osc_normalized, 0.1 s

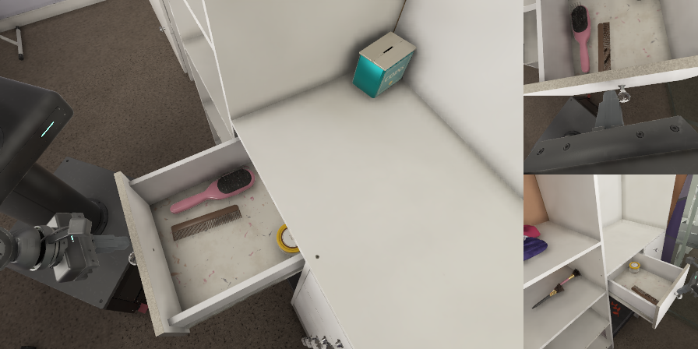R 467 -56 762, 34 41 -85, 77 -64 -1, 0. Camera 815 -102 1336, -20 43 -88, 94 34 -5

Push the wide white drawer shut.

[0.025, 0.025, 0.000, 0.000, 0.000, 0.000, 1.00]
